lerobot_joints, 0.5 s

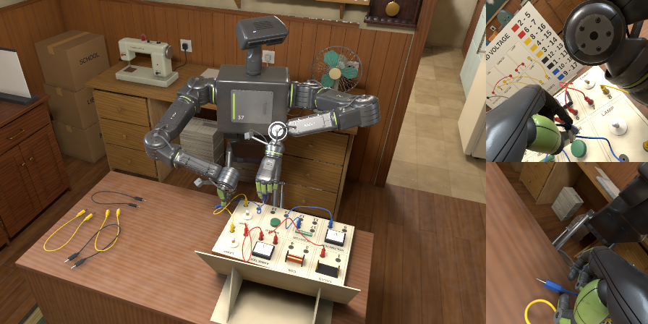R joints 75 22 -92 92 107 -102 -119, 348 -90 817, 0 -1 -100, -98 -19 0, 12, tips 17 28 107, 18 66 108, 6 43 74, -10 41 66, -21 39 60. L joints 108 35 -110 126 58 -67 86, 429 63 939, 0 0 -100, -96 27 0, 0, tips 12 -38 124, 16 -59 125, 7 -45 62, -10 -43 56, -22 -41 51. Torso joints 378. Base. Camera 1494 65 1827, -81 -6 -58, -8 100 1
{"right_j1.pos": 74.7, "right_j2.pos": 22.3, "right_j3.pos": -92.2, "right_j4.pos": 91.5, "right_j5.pos": 107.5, "right_j6.pos": -101.7, "right_j7.pos": -119.0, "right_grip.pos": 12, "right_thumb_x.pos": 17.3, "right_thumb_y.pos": 28.2, "right_thumb_z.pos": 106.8, "right_index_x.pos": 17.7, "right_index_y.pos": 66.4, "right_index_z.pos": 107.7, "right_middle_x.pos": 5.8, "right_middle_y.pos": 43.2, "right_middle_z.pos": 74.5, "right_ring_x.pos": -10.2, "right_ring_y.pos": 40.5, "right_ring_z.pos": 65.9, "right_little_x.pos": -21.2, "right_little_y.pos": 39.4, "right_little_z.pos": 59.6, "left_j1.pos": 108.4, "left_j2.pos": 35.0, "left_j3.pos": -110.1, "left_j4.pos": 126.4, "left_j5.pos": 58.3, "left_j6.pos": -66.6, "left_j7.pos": 85.6, "left_grip.pos": 0, "left_thumb_x.pos": 12.0, "left_thumb_y.pos": -38.4, "left_thumb_z.pos": 124.0, "left_index_x.pos": 16.1, "left_index_y.pos": -59.0, "left_index_z.pos": 125.2, "left_middle_x.pos": 6.6, "left_middle_y.pos": -45.0, "left_middle_z.pos": 62.2, "left_ring_x.pos": -10.0, "left_ring_y.pos": -43.0, "left_ring_z.pos": 55.6, "left_little_x.pos": -21.7, "left_little_y.pos": -41.4, "left_little_z.pos": 50.9, "t1.pos": 378.1, "forward.pos": 0.0, "left.pos": 0.0, "turn_left.pos": 0.0}

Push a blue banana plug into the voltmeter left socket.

{"right_j1.pos": 74.7, "right_j2.pos": 22.3, "right_j3.pos": -92.2, "right_j4.pos": 91.5, "right_j5.pos": 107.5, "right_j6.pos": -101.7, "right_j7.pos": -119.0, "right_grip.pos": 12, "right_thumb_x.pos": 17.3, "right_thumb_y.pos": 28.2, "right_thumb_z.pos": 106.8, "right_index_x.pos": 18.2, "right_index_y.pos": 66.5, "right_index_z.pos": 107.7, "right_middle_x.pos": 5.8, "right_middle_y.pos": 43.3, "right_middle_z.pos": 73.8, "right_ring_x.pos": -10.2, "right_ring_y.pos": 40.4, "right_ring_z.pos": 65.5, "right_little_x.pos": -20.9, "right_little_y.pos": 39.5, "right_little_z.pos": 59.6, "left_j1.pos": 108.2, "left_j2.pos": 35.2, "left_j3.pos": -110.1, "left_j4.pos": 126.3, "left_j5.pos": 58.1, "left_j6.pos": -66.5, "left_j7.pos": 85.6, "left_grip.pos": 0, "left_thumb_x.pos": 15.0, "left_thumb_y.pos": -60.4, "left_thumb_z.pos": 115.0, "left_index_x.pos": 19.7, "left_index_y.pos": -38.4, "left_index_z.pos": 116.4, "left_middle_x.pos": 6.5, "left_middle_y.pos": -45.0, "left_middle_z.pos": 62.1, "left_ring_x.pos": -10.1, "left_ring_y.pos": -43.2, "left_ring_z.pos": 55.2, "left_little_x.pos": -21.0, "left_little_y.pos": -40.6, "left_little_z.pos": 51.7, "t1.pos": 378.1, "forward.pos": 0.0, "left.pos": 0.0, "turn_left.pos": 0.0}
